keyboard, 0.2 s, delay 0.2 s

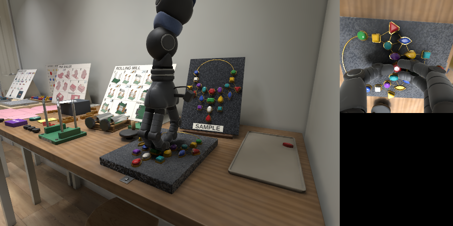R -19 198 459, 0 100 0, -54 0 -84, 8, tips 0 -17 159, 15 12 161, -15 15 160. Base. Camera 228, 0 23 97, 100 1 0

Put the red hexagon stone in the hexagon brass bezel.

> z8 thumb 0 -3 0 index 0 3 0 middle 0 3 0
